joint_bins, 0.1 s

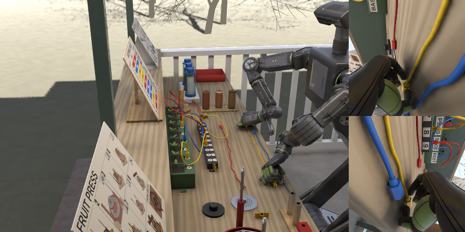R joints 75 35 -137 123 18 -110 96, 336 -299 1, 2 -75 -67, 100 0 2, 12, tips 16 28 106, 17 67 107, 6 43 74, -10 40 66, -21 39 59. L joints 71 35 -128 119 22 -112 93, 347 289 1, -7 74 -67, -99 -10 -1, 11, tips 16 -28 106, 18 -65 107, 7 -44 74, -10 -40 66, -21 -39 60. Torso joints 402. Base. Camera 810 1560 886, -4 -92 -40, -100 5 -2

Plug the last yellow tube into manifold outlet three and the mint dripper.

127 129 130 128 127 127 127 18 128 130 128 128 127 128 128 128 128 128 128 128 128 128 128 128 128 128 128 128 128 128 16 128 126 128 128 130 128 128 128 128 128 128 128 128 128 128 128 128 128 128
